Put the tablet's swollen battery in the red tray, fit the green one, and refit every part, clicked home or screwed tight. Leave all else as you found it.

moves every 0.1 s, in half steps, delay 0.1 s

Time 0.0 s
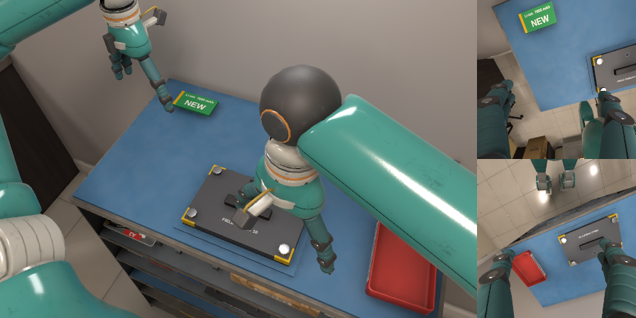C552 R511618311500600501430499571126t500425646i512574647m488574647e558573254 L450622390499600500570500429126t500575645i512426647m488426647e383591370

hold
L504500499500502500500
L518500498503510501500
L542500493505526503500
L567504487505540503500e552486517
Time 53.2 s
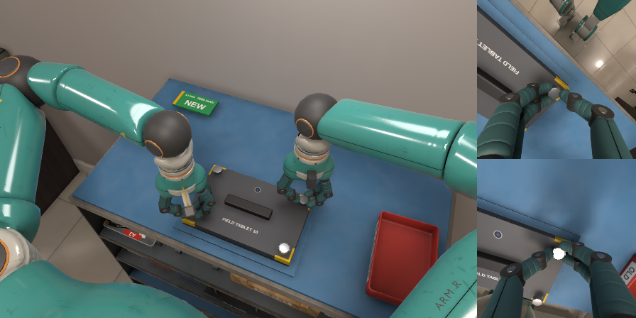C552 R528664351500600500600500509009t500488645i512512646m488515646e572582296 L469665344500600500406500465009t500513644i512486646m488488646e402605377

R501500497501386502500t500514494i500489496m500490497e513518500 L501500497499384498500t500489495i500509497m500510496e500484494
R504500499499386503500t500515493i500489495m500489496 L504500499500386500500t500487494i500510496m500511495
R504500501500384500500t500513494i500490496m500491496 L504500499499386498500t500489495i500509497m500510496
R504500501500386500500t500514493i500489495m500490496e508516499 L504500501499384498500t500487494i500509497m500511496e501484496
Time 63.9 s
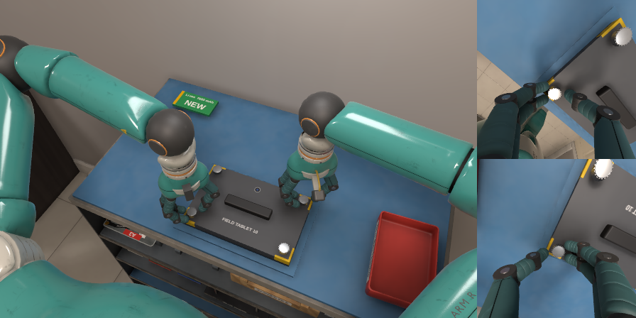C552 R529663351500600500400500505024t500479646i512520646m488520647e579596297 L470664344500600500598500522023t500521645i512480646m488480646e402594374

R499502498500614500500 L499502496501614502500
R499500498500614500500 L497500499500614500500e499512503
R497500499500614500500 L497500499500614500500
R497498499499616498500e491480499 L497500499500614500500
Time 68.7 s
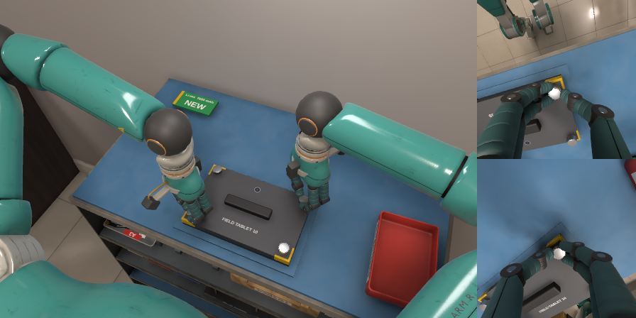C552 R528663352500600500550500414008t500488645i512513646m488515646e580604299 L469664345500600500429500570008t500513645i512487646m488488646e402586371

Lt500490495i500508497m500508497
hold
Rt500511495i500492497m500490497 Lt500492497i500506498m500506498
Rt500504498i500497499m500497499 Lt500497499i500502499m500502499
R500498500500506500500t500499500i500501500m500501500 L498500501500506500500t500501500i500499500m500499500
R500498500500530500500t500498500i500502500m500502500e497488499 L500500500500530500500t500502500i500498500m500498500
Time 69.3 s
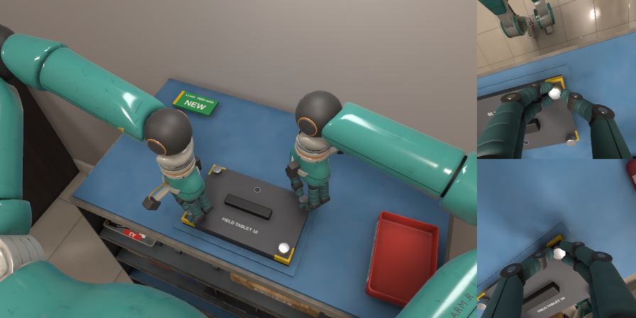C552 R528663352500600500551500414009t500488645i512513646m488515647e580604299 L469664344500600500428500569009t500514645i512487647m488488646e402586371

R503498501500558500500t500497500i500503500m500503500 L500500500500558500500t500503500i500497500m500497500
R503500501500584500500t500496500i500504500m500503500 L500500500502586499500t500504500i500496500m500496500
R502502499500604500500t500494500i500506500m500504499e499490496 L501500502503606501500t500505500i500495500m500493500e502514506
R502500499499614498500t500495500 L503500501501612502500i500497500
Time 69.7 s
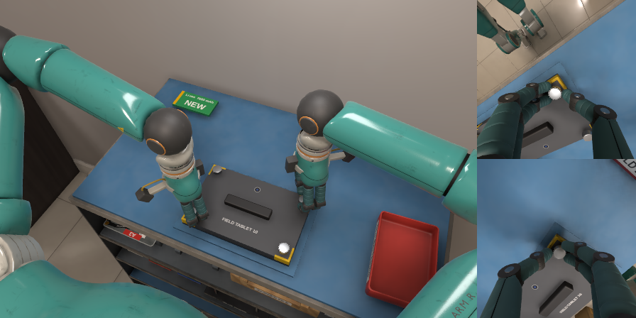C552 R528663352500600500512500401016t500484645i512516646m488519647e580602299 L469664345501600500462500593016t500517645i512483647m488485647e401588372

R501500497499616498500m500501500 L504500499501614502500t500502500m500496500
R501500497500614500500t500498500i500501500m500499500e499484496 L504500499500614500500m500499500e502512506
R503500497500614500500 L504500499500616500500
R501500497500614500500i500499500 L502500499502614499500
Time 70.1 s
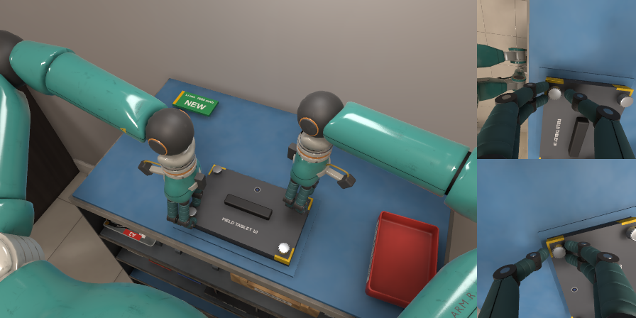C552 R529663352500600500432500427024t500480645i512521646m488521647e579599298 L470664345500600500546500589024t500521645i512480647m488480647e402591373

R501502497499614498500e495484497 L501502497503614501500e502512506
R501500497499614498500 L501500497501614502500
R499498496500614500500 L499498496501614502500
R499498498500616500500e495484497 L499500496500616500500e499514504
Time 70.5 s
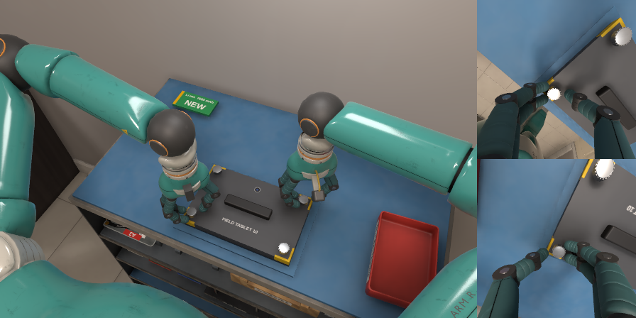C552 R529663351501600500400501505024t500479645i512520646m488520647e579596297 L471664344500600500598500522024t500521645i512480647m488480647e403594374

R499500498500616500500 L499500498500616500500
R497500499500614500500e493482498 L499500498502614499500
R497502497500616500500 L497500499502614499500
R496500499499614498500 L497500499501614502500e499512504
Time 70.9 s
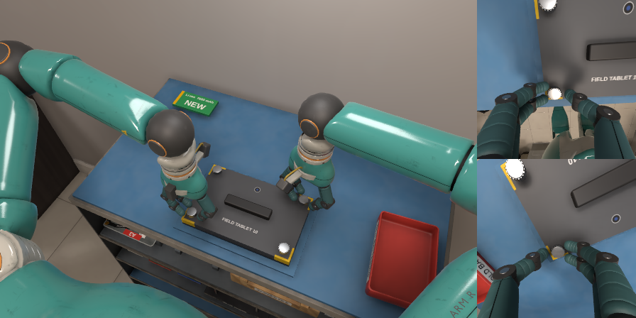C552 R529663350500600500440500580024t500479645i512520646m488520647e578593296 L470664343500600500579500439024t500521645i512480647m488480647e403598375

R497500499499614498500 L497500499501614502500
R498500501500614500500e491480499 L497500499501616502500
R498500501500614500500 L496502499501616502500
R496498501500616500500 L498500501500614500500e495514504
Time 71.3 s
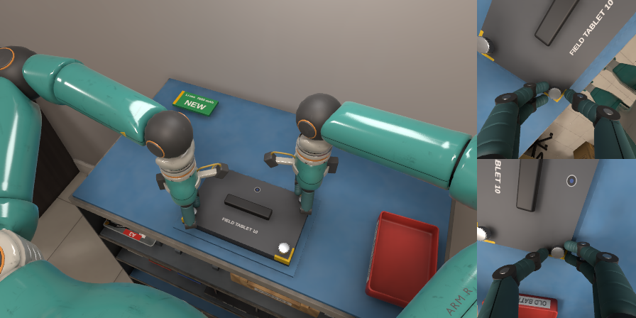C552 R528663350500600500523500597024t500479645i512520646m488520647e576589296 L470664343500600500504500400024t500521645i512480647m488480647e403601376

R496500501500616500500 L498500501500614500500
R499500503499614498500e485478501 L497500503501616502500e499512503
R499500503499614498500t500504500i500496500m500496500 L499500503501616502500t500496500i500504500m500504500
R499500503499616498500i500495500m500495500 L499500503500614500500t500495500i500505500m500505500
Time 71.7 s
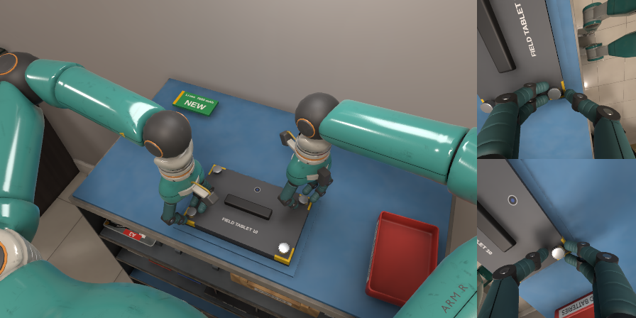C552 R528663351500600500589500545024t500479645i512520646m488520647e573585296 L469664343500600500426500433024t500521645i512480647m488480647e402604377

R499500503499612498500t500504500m500495500e485478501 L499500503500612500500i500505500m500505500e499512503
R501500502500596500500t500504500i500495500m500495500 L499500503503596501500t500495500i500505500m500505500
R501500502502574499500t500504500i500495500m500499500 L501500502502574499500t500495500i500506500m500505500
R501500502500540500500t500504500i500495500 L500502500500540500500i500501499m500505500
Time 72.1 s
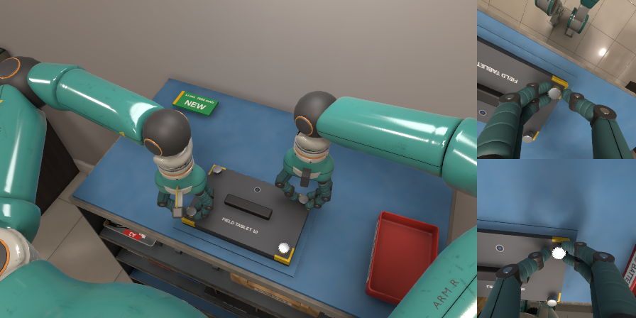C552 R528663351500600500594500466015t500483645i512515647m488516647e571581296 L469664344500600500400500508014t500516645i512484647m488485647e402607378

R498500501500508500500t500504500i500501500 L498500501500508500500t500498499i500503499m500502499
R497502499500472500500t500503499i500497499m500495499 L500500500498472501500t500492496i500508496m500506497
R499500498500442500500t500508496i500492496m500489496e504508501 L499500498498442501500t500487494i500513495m500510495e499488498
R499500498500414500500t500513493i500486494m500485494 L499500498500414500500t500490495i500510496m500509496
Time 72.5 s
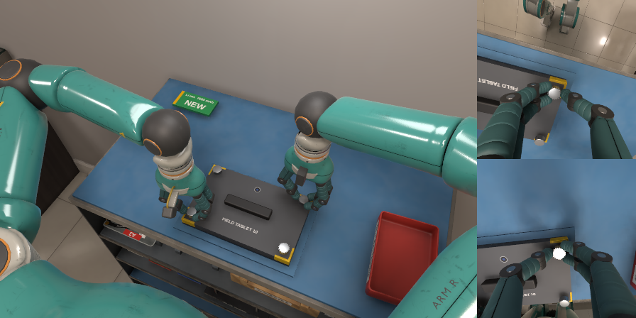C552 R528663351500600500591500458012t500487646i512514647m488516647e571581296 L469664344500600500401500517010t500514645i512486647m488486647e402608378

R499498498500394500500t500512494i500488495m500488495e511516501 L501500497500394500500t500490496
R501498497501388502500t500510496i500491497m500491497 L501500497499388498500i500510497
R501498497501386502500t500511495i500491496m500490496e514518498 L501498497499386498500t500488495m500509497e499482496
R501498497501384502500t500513494i500490496m500488496 L501498497500386500500t500487494i500511496m500510496
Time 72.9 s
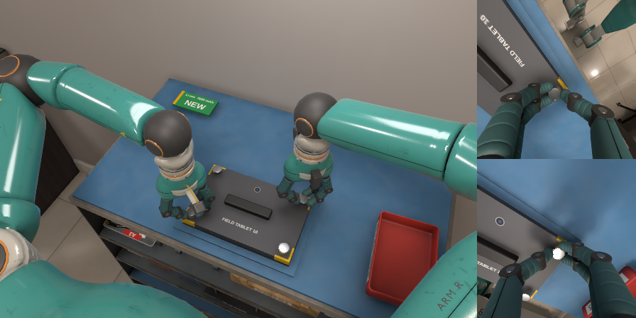C552 R528663351500600500595500530009t500487645i512512646m488514646e573584296 L469664344500600500416500446009t500513645i512487646m488487646e402605377

R502498499500386500500t500514494i500489496e510516499 L504500499500386500500t500485493i500513495m500511496e503482497
R504498499500386500500 L504500499499384498500
R504498499501386502500e510518499 L502498499499384498500i500512495
R504498501501384502500 L504500501499384498500
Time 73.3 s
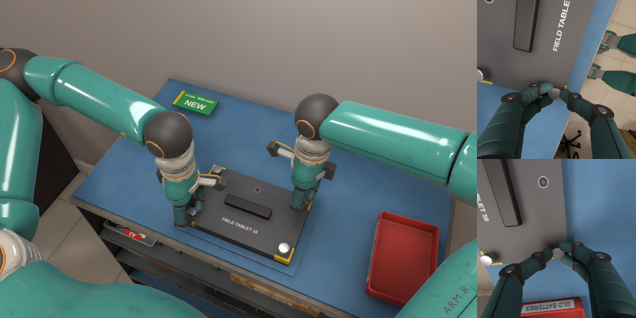C552 R528663350500600500538500593009t500487645i512511646m488513647e576588296 L470664343500600500488500401008t500513645i512487647m488488646e402601377

R504498501500384500500e507514502 L504500501499384498500e500480494
R505498503500386500500 L503498501499386498500
R505498503500386500500e503512503 L503498503497386499500
R504498505500386500500 L503500503498386501500
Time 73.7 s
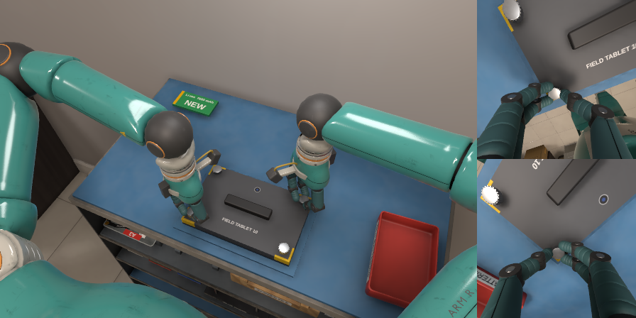C552 R528663350500600500453500588009t500487645i512511646m488513647e578592296 L470664343500600500569500428008t500513645i512487647m488488646e403598376

R504498505501386502500 L501498504500386500500e500480494
R504498505501384502500 L501500504499384498500
R502498506500386500500e501510504 L501500502499386498500
R500500506500386500500 L499500503500386500500
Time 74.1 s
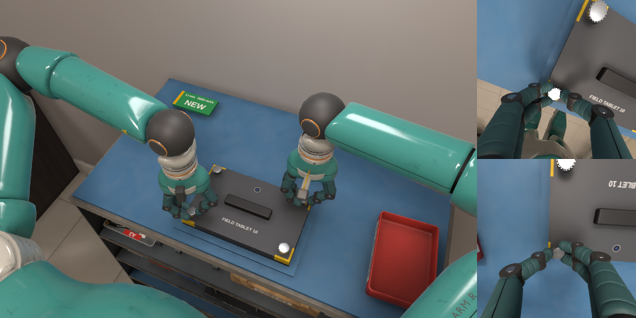C552 R529663351500600500402500520008t500487645i512511646m488513647e579596297 L470664344500600500600500506008t500513645i512487647m488488646e402595374

R500500506501386502500e501512504 L499500503498384501500e498482494
R500500506501384502500 L499500503497384499500
R497500505502384499500e503514503 L497500503499386498500
R497502505502386499500 L497500503500386500500
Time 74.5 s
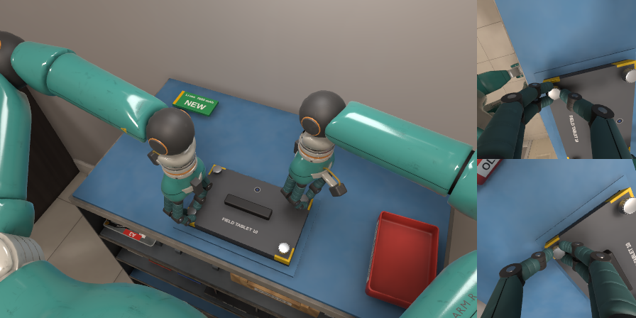C552 R529663351500600500422500438008t500487645i512512646m488514647e579599298 L470664344500600500559500581008t500513645i512487647m488488646e402591373

R497502505501386502500e499510504 L498500501500386500500e499478492
R497500503501384502500 L498500501499386498500
R496500501500388500500 L497500499497388499500
R496500501500406500500e499508504 L497500499498404501500
